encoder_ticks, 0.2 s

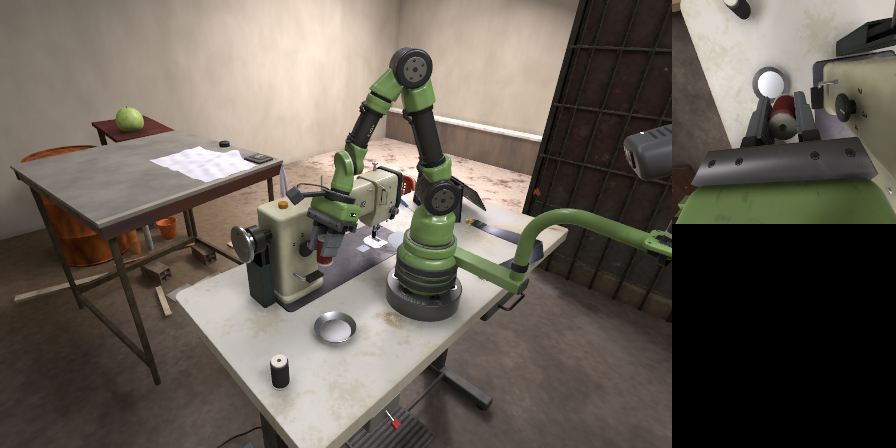R joints 37 13 142 65 19 71, 224 -108 185, 40 3 -91, 3 -100 -2, 26. Camera 647 388 589, -60 -65 -47, -74 68 1
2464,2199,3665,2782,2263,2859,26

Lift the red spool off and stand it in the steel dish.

2429,2292,3670,3001,2251,2584,0
